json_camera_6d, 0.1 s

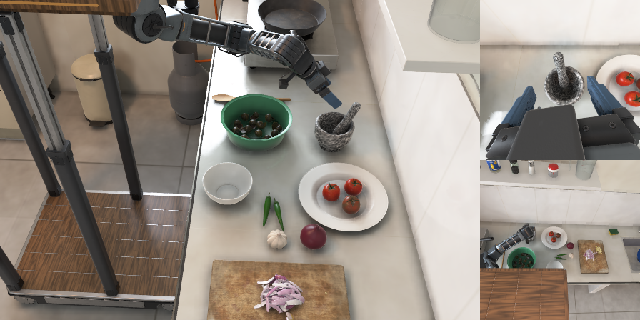R 282 -206 1414, 65 45 62, 17 70 -69, 94. Camera 1091, 1 -69 -72
{"arm": {"position": [0.282, -0.206, 1.414], "rotation": [0.743, -0.553, -0.377, 0.173, 0.704, -0.689], "gripper": 0.094}}

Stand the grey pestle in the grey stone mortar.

{"arm": {"position": [0.273, -0.215, 1.404], "rotation": [0.745, -0.551, -0.376, 0.175, 0.705, -0.687], "gripper": 0.094}}
